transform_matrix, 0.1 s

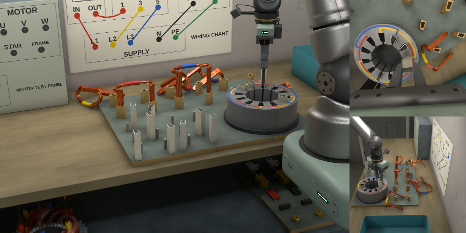R -4 -451 961, 0 1 -100, -49 -87 0, 22. Base. Camera 739 982 1532, -28 -86 -42, -95 32 -2
matrix: 0.874 -0.487 -0.003 -0.004 -0.487 -0.874 0.007 -0.451 -0.006 -0.005 -1.000 0.961; gripper: 0.022
base: 0.000 0.000 0.000

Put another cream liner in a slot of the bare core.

matrix: 0.873 -0.487 -0.002 -0.004 -0.487 -0.873 0.007 -0.450 -0.005 -0.005 -1.000 0.956; gripper: 0.020
